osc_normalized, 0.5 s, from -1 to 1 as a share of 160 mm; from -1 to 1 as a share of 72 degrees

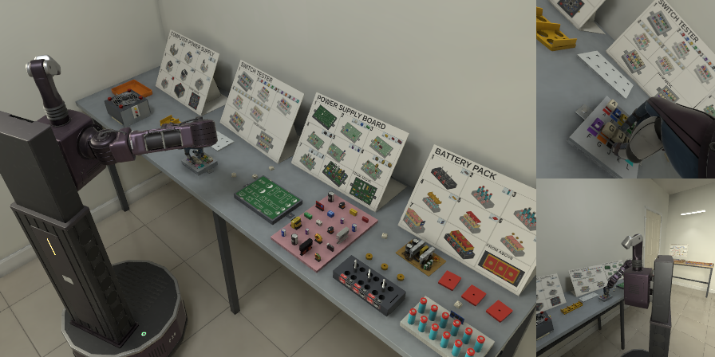R 421 -219 43, 1 -1 -100, 93 -36 2, 12, tips 12 22 105, 13 56 106, 6 37 62, -8 34 55, -18 33 50. Base. Camera -810 -1262 1210, 67 39 -64, 46 -89 -6

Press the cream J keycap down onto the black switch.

[-0.046, 0.017, 0.092, 0.022, 0.051, -0.002, 0.71, 0.000, 0.000, 0.000, 0.000, 0.000, 0.000, 0.000, 0.000, 0.000, 0.000, 0.000, 0.000, 0.000, 0.000, 0.000, 0.000, 0.000, 0.000]
